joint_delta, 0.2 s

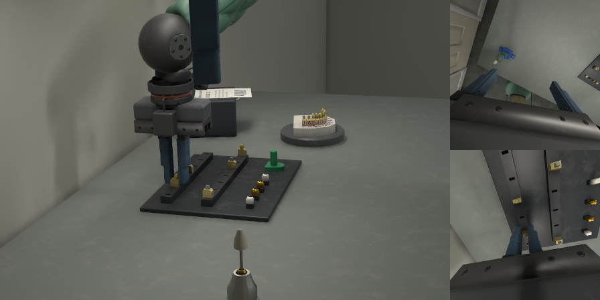R joints -58 138 32 92 116 -57 -43, 838 -412 37, 0 -1 -100, -96 29 0, 13. L joints 108 33 -90 97 -74 97 -115, 773 72 319, 0 0 -100, 0 -100 0, 110. Torso joints 606. Base. Camera 762 699 437, 0 -95 -31, -100 1 -4

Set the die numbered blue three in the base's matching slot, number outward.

R500500500500500500500487 B500500500
